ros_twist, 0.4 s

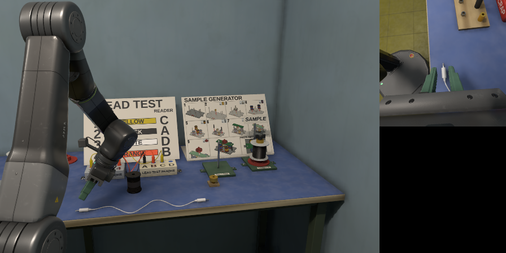R 337 277 67, -43 38 -82, 66 75 0, 23. Base. Camera -83 -516 535, 73 62 -29, 65 -76 0

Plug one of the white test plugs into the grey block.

twist: {linear: {x: 0.003, y: 0.002, z: -0.052}, angular: {x: 0.06, y: 0.09, z: 0.00}}
gripper: {position: 0.023}
cmd_vel: {linear: {x: 0.000, y: 0.000}, angular: {z: 0.000}}
